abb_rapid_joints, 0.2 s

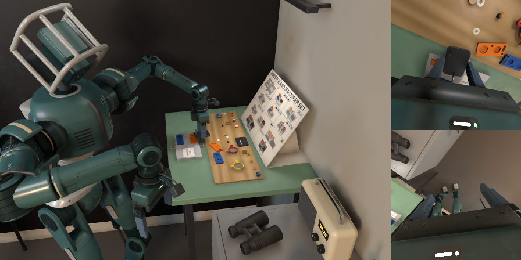R joints 110 43 -96 89 -75 98 -133, 495 -223 260, 0 0 -100, 0 -100 0, 110. L joints 105 101 -118 117 81 -79 60, 298 469 53, 0 0 -100, 68 -73 0, 51. Torso joints 465. Base. Camera 871 -718 904, -38 75 -54, 90 43 -4
T_ROB_R: MoveAbsJ [110.5,42.7,-96.4,89.1,-75.1,97.7,-133.4], vmax, fine, tool0;
T_ROB_R: g_MoveTo 110.0;
T_ROB_L: MoveAbsJ [105.2,101.5,-118.4,116.9,81.0,-79.2,59.9], vmax, fine, tool0;
T_ROB_L: g_MoveTo 50.6;
Set_torso [465.1];
Set_base [0.0,0.0,0.0];

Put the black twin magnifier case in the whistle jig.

T_ROB_L: MoveAbsJ [102.4,100.2,-116.9,120.9,80.8,-78.8,42.0], vmax, fine, tool0;
T_ROB_L: g_MoveTo 40.9;
Set_base [0.0,0.2,0.0];
